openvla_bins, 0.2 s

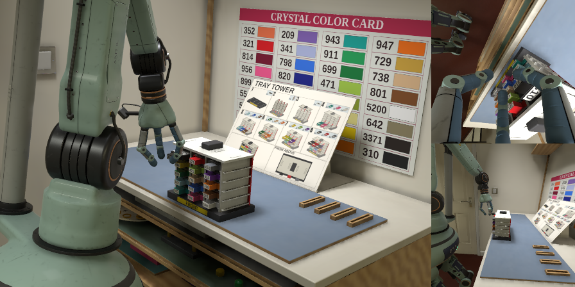R -132 35 1324, 9 92 37, 75 -31 59, 36, tips 0 -26 146, 23 13 146, -23 13 146. Base. Camera 527, 5 -96 -26

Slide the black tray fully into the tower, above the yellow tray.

130 129 126 128 128 128 66 128 128 128 128 128 128 128 128 128 128 128 128
